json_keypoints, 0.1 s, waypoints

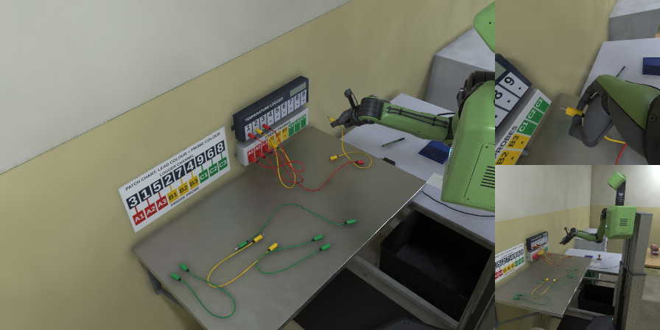R 485 -408 149, 75 3 -67, -20 -94 -27, 1, tips 18 35 106, 19 57 108, 7 45 63, -10 43 56. Base. Camera 209 814 1030, 35 -68 -65, -91 -40 -8
{"arm": {"points": [395.6, -411.1, 229.0, 487.2, -397.5, 152.0, 482.9, -417.6, 146.3], "thumb": [18.3, 34.9, 106.0], "index": [18.8, 57.0, 107.6], "middle": [6.8, 45.3, 62.5], "ring": [-10.4, 43.0, 55.6]}, "base": [0.0, 0.0, 0.000]}

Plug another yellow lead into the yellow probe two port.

{"arm": {"points": [440.8, -414.3, 241.5, 540.7, -399.0, 176.0, 536.8, -417.3, 168.9], "thumb": [21.3, 57.8, 91.0], "index": [22.8, 37.0, 93.5], "middle": [6.8, 45.2, 62.6], "ring": [-10.4, 43.5, 55.5]}}
